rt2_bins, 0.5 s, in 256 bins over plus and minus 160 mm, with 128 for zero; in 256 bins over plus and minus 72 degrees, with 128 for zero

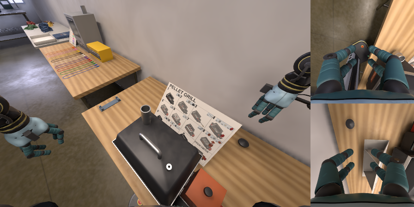R 403 -430 308, 0 1 -100, -71 70 1, 39, tips 19 -27 131, 19 28 131, -19 28 132, -19 -28 131. L 291 389 267, 0 0 -100, 86 -51 0, 27, tips 18 22 131, 19 -22 131, -19 -22 131, -19 22 131. Base. Head 0 47. Camera 131 0 660, 68 0 -73, 0 -100 0

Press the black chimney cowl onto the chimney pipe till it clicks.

0 128 68 67 128 128 128 166 128 128 128 128 128 128 128 128 128 128 128 128 128 128 128 128 128 128 192 128 128 128 128 128 128 128 128 128 128 128 128 128 128 128 128 128
